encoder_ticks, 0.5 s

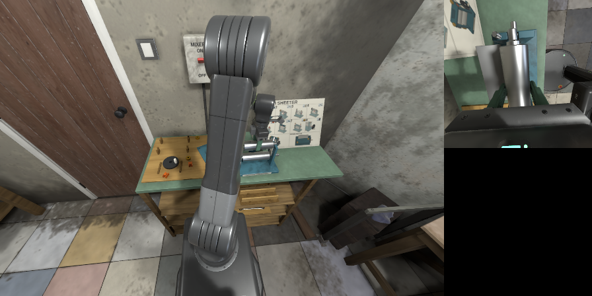R joints 23 29 92 0 59 -114, 446 -235 167, 0 0 -100, -100 -2 0, 49. Torso joints 460. Base. Head -5 44. Camera -87 -9 684, 71 -6 -70, -9 -100 0
2307,2377,3099,2046,2717,754,49,460,0,0,2048,1988,2554

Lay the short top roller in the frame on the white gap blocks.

2307,2406,3121,2045,2665,753,39,460,0,0,2048,1988,2554
